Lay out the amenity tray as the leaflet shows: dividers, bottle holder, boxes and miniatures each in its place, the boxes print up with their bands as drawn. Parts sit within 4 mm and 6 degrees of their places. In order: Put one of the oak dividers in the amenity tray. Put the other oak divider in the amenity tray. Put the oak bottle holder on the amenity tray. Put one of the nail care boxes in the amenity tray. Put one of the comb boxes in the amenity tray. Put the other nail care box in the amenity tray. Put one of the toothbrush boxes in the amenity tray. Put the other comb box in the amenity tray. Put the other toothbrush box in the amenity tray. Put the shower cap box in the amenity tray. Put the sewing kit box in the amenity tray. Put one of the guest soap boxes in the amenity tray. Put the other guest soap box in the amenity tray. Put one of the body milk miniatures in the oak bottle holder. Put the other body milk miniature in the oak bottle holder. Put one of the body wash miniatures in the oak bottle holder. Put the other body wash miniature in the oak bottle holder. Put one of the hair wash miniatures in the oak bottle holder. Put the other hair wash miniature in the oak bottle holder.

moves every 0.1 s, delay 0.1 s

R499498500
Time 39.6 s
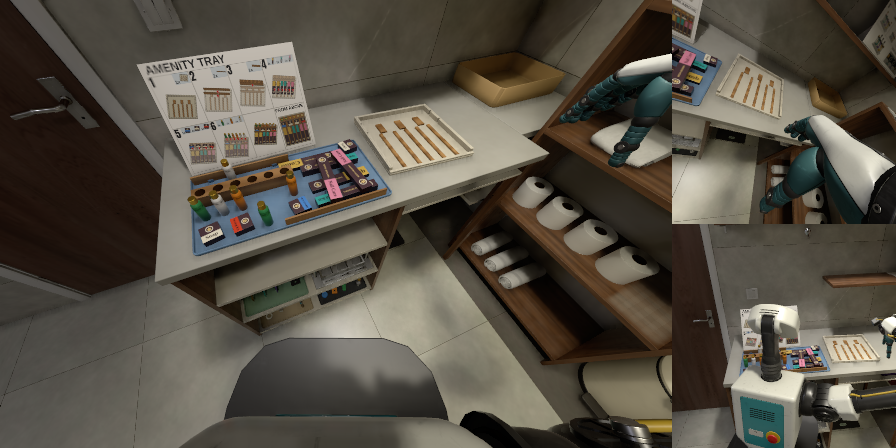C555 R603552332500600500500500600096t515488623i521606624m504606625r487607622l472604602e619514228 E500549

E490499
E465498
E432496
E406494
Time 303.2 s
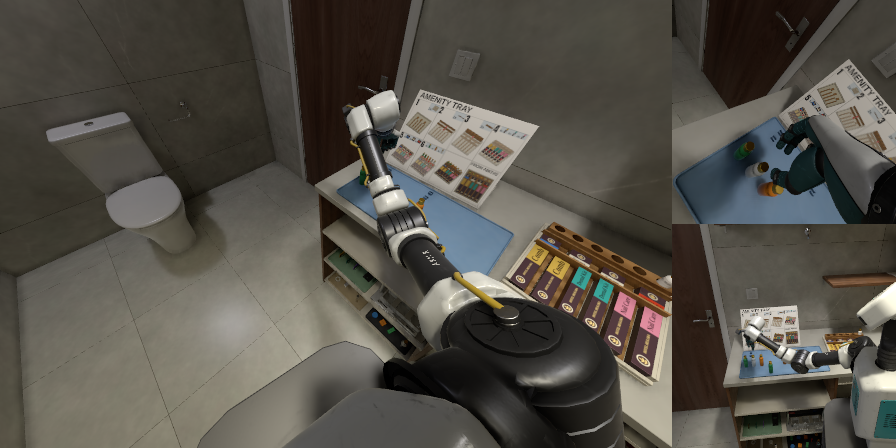C549 R538606420500600500539500592029t515525625i524569626m506569626r490540566l478539559e538594326 E468547

R501522497
R500526498
R500520499
R499511499
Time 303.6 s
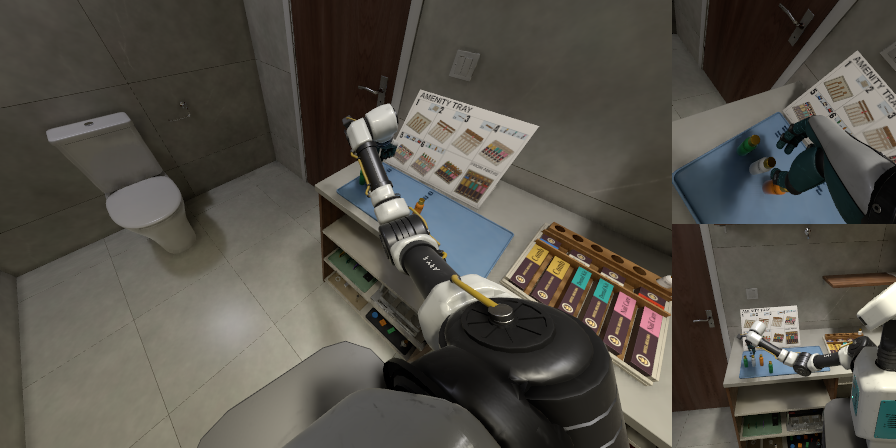C549 R538615420500600500539500592029t515525625i524570626m506569625r490540566l478539559e539598323 E468547

R499505498
R499501498
hold
hold
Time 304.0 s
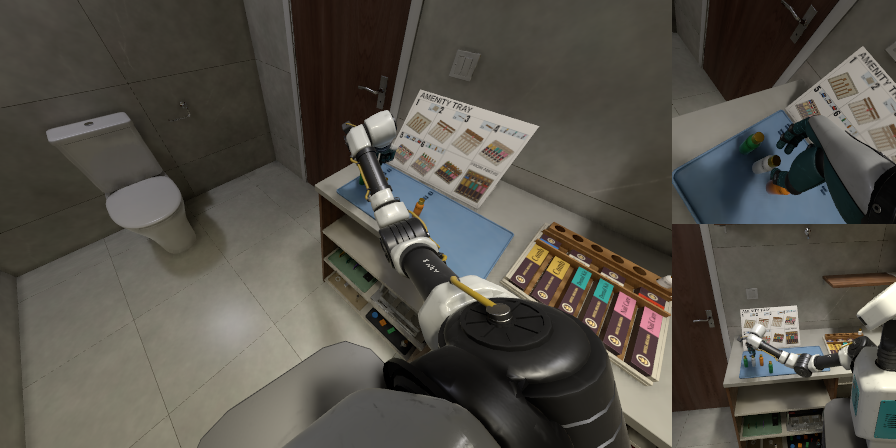C549 R538617420500600500539500592029t515525625i524570626m506569625r490540566l478539559e540598323 E468547

hold
R499500499
R499507499
R499514498
R500513498
R500508498
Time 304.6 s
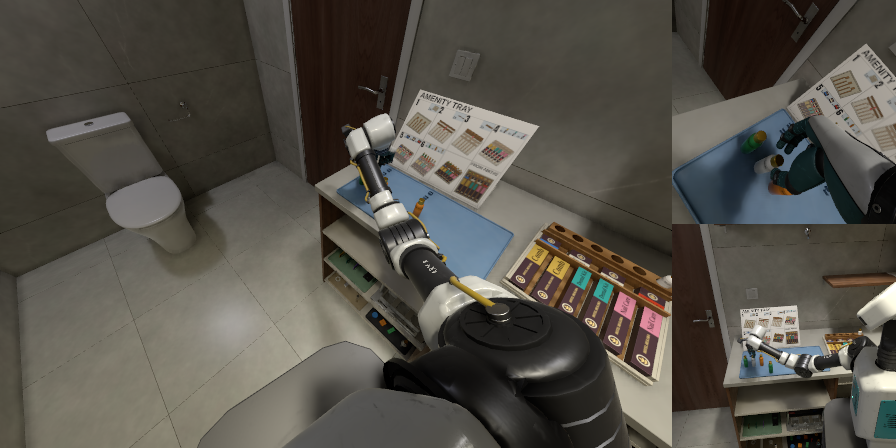C549 R538621420500600500539500592029t515525625i524570626m506569625r490540566l478539559e540600322 E468547

hold
hold
hold
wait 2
Rt501506500i498498500m499497500
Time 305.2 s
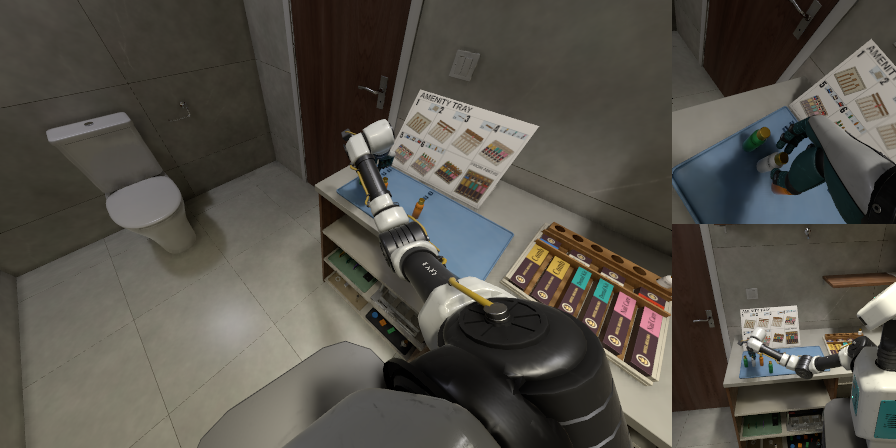C549 R538623420500600500539500592029t515525625i524570626m506569625r490540566l478539559e540600321 E468547

Ri498495499m499495498
Rt501506500m499495498
Rt501505500i500495499m499495498
Ri500496499m499496499
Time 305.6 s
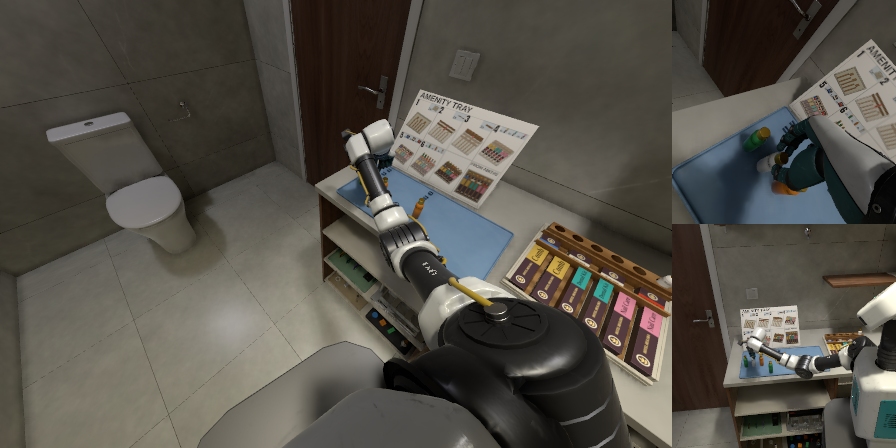C549 R538623420500600500539500592018t516532625i522565625m505564623r490540566l478539559e540600321 E468547

Ri500496499m499496499
Ri499496499m500496499
Rt500503499
Rt500505499m500497500
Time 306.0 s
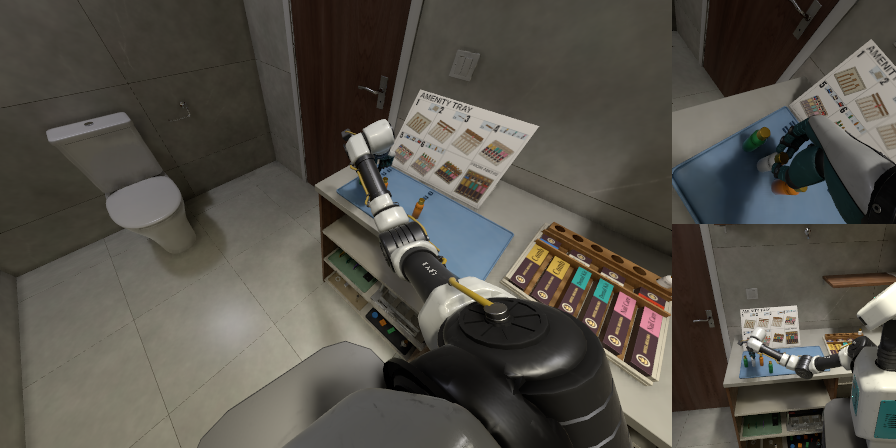C549 R538623420500600500539500592013t516532625i522561624m504560623r490540566l478539559e540600321 E468547

Rt499506499i500497500m500497500
Rt499507498m500497499
hold
hold
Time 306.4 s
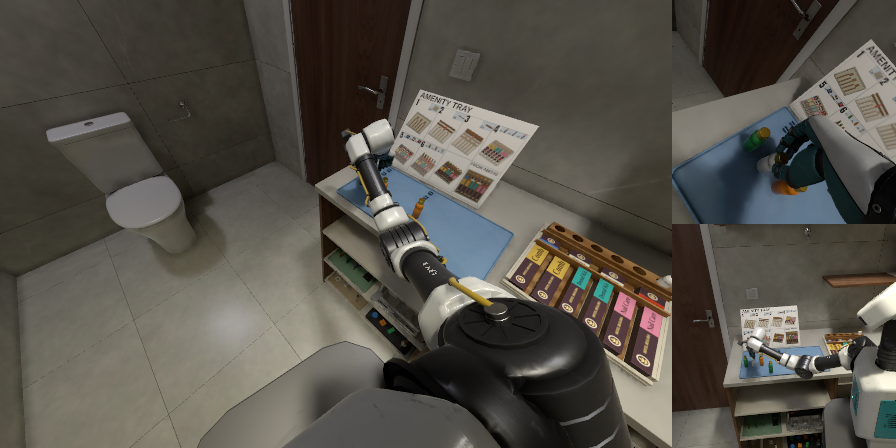C549 R538623420500600500539500592012t516533625i522561625m504559623r490540566l478539559e540600321 E468547

R500492499t499507498
R500484499
R500469499
R500458498
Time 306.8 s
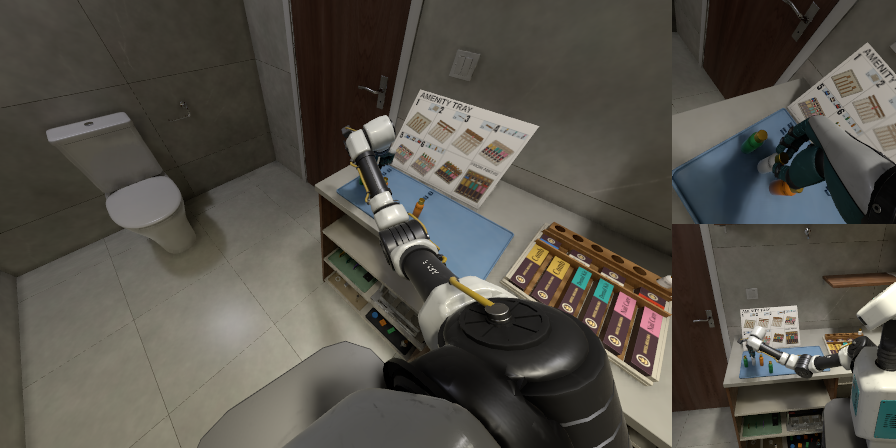C549 R538618420500600500539500592012t515533625i522561625m504560623r490540566l478539559e539598323 E468547

R499449498
R500450498
R505458497
R513470495500501500500
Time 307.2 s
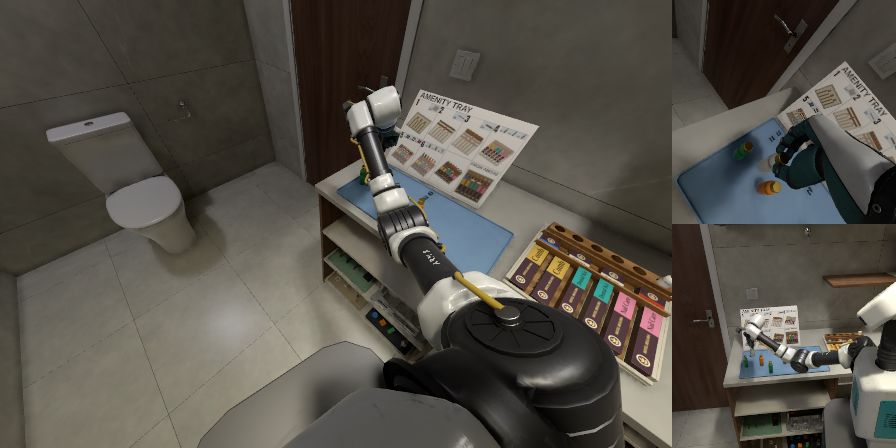C549 R539599420500600500539500592012t515533625i522561625m504560623r490540566l478539559e538591328 E468547

R528483491500502500500
R542493487500503500500
R555498484500504500500
R561500482500505501500
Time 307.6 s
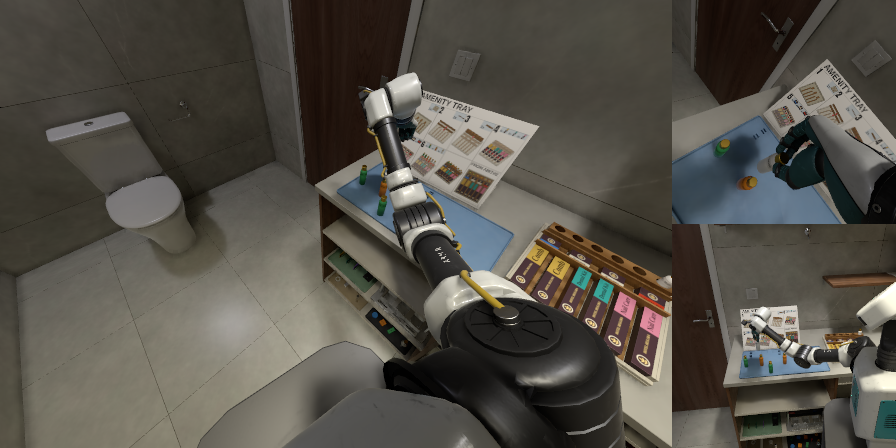C549 R554596416500600500543500590012t515533624i522561625m504560623r490540566l478539559e552591326 E468547

R561508482500504501500
R554518483500504500500
R540521487
R525516491500502500500
